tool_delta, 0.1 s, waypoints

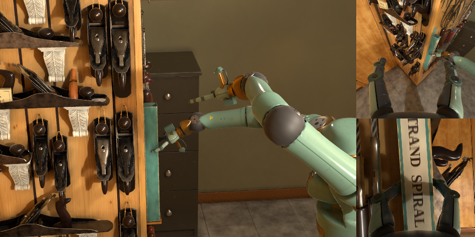R -89 816 1813, -86 50 -9, 10 0 -99, 30, tips 0 -19 94, 0 22 95. L 64 528 1508, -72 37 58, 63 1 78, 83, tips 0 50 96, 0 -49 97. Camera 949, 0 36 93, 100 0 0

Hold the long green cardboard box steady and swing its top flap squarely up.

R499500500499500500492t500498500i500498500 L500500500499500499500t500500500
